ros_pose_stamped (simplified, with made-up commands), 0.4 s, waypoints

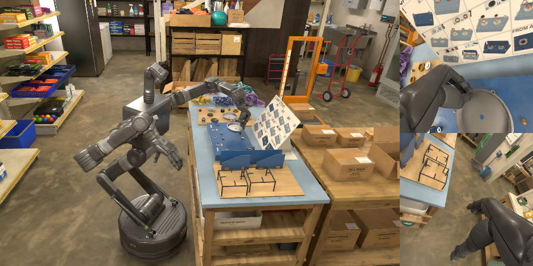R 392 -402 242, 0 0 -100, 99 17 0, 96, tips 15 -12 123, 21 106 124, 4 106 125, -13 107 122, -28 104 102. L 524 318 134, -14 -22 -97, -49 -83 26, 0, tips 16 -42 124, 21 -53 126, 4 -53 124, -12 -48 121, -28 -50 109. Base. Camera 919 -1264 962, -35 80 -49, 91 42 3
right_pose: {position: {x: 0.3919, y: -0.4021, z: 0.2416}, orientation: {x: -0.645, y: -0.764, z: -0.001, w: 0.000}}
right_gripper: {position: 0.0960}
right_thumb: {thumb_x: 0.0150, thumb_y: -0.0120, thumb_z: 0.1231}
right_index: {index_x: 0.0211, index_y: 0.1056, index_z: 0.1242}
right_middle: {middle_x: 0.0040, middle_y: 0.1063, middle_z: 0.1253}
right_ring: {ring_x: -0.0125, ring_y: 0.1067, ring_z: 0.1216}
right_little: {little_x: -0.0281, little_y: 0.1044, little_z: 0.1022}
left_pose: {position: {x: 0.5245, y: 0.3181, z: 0.1340}, orientation: {x: 0.957, y: -0.260, z: -0.038, w: 0.125}}
left_gripper: {position: 0.0000}
left_thumb: {thumb_x: 0.0156, thumb_y: -0.0422, thumb_z: 0.1239}
left_index: {index_x: 0.0213, index_y: -0.0530, index_z: 0.1259}
left_middle: {middle_x: 0.0043, middle_y: -0.0530, middle_z: 0.1243}
left_ring: {ring_x: -0.0121, ring_y: -0.0478, ring_z: 0.1214}
left_little: {little_x: -0.0279, little_y: -0.0502, little_z: 0.1093}
base: {forward: 0.0000, left: 0.0000, turn_left: 0.000}

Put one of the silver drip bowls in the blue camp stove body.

right_pose: {position: {x: 0.3919, y: -0.4021, z: 0.2416}, orientation: {x: -0.645, y: -0.764, z: -0.002, w: 0.000}}
left_pose: {position: {x: 0.5709, y: 0.2293, z: 0.1040}, orientation: {x: 0.875, y: -0.466, z: -0.061, w: 0.115}}
left_gripper: {position: 0.0004}
left_thumb: {thumb_x: 0.0186, thumb_y: -0.0753, thumb_z: 0.1059}
left_index: {index_x: 0.0186, index_y: -0.0282, index_z: 0.1130}
left_middle: {middle_x: 0.0051, middle_y: -0.0453, middle_z: 0.1199}
left_ring: {ring_x: -0.0116, ring_y: -0.0452, ring_z: 0.1201}
left_little: {little_x: -0.0279, little_y: -0.0501, little_z: 0.1094}
base: {forward: 0.0000, left: -0.0001, turn_left: 0.000}
